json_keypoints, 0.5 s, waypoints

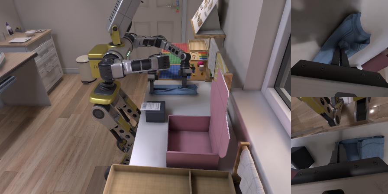R 236 59 24, 0 -36 -93, -2 93 -36, 3. L 459 133 25, -1 -50 -87, 50 -75 43, 4. Base. Camera 442 -1194 810, -17 82 -55, 99 16 -6
{"right": {"points": [236.0, 102.5, 135.9, 235.8, 48.7, 28.0, 235.2, 70.2, 19.8]}, "left": {"points": [459.8, 193.1, 128.8, 464.7, 124.1, 30.0, 452.8, 142.3, 19.7]}, "base": [0.0, 0.0, 0.000]}

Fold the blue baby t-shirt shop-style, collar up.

{"right": {"points": [236.0, 102.8, 143.8, 235.7, 50.4, 35.4, 235.2, 69.1, 28.3]}, "left": {"points": [460.6, 190.6, 135.3, 465.3, 121.0, 36.8, 452.6, 140.8, 25.6]}}
